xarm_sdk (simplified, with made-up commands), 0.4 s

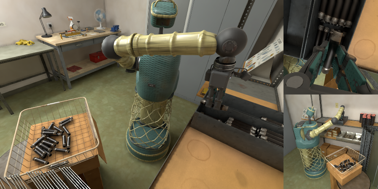R 648 326 1255, -3 14 -99, 93 -36 -8, 21. Base. Camera 1150 143 1587, -79 -18 -58, -26 96 6
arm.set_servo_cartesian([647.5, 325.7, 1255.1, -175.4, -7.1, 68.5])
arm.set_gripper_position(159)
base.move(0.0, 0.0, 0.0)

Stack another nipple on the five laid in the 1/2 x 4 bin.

arm.set_servo_cartesian([618.6, 348.7, 1204.4, -166.2, 0.3, 69.8])
arm.set_gripper_position(0)
base.move(-0.1, 0.0, 0.0)
